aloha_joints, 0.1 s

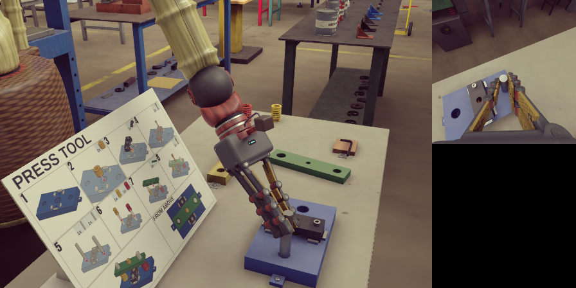R joints 3 35 42 77 -130 21 -29, 769 -116 101, 60 -31 -74, -46 -89 0, 19. Torso joints 358. Base. Camera 867 -752 567, -30 85 -44, 94 33 -1
[0.055, 0.618, 0.736, 1.337, -2.276, 0.370, -0.514, 0.14, 0.358, 0.000, 0.000, 0.000]

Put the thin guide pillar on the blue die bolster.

[0.063, 0.629, 0.694, 1.361, -2.219, 0.321, -0.571, 0.26, 0.357, 0.000, 0.000, 0.000]
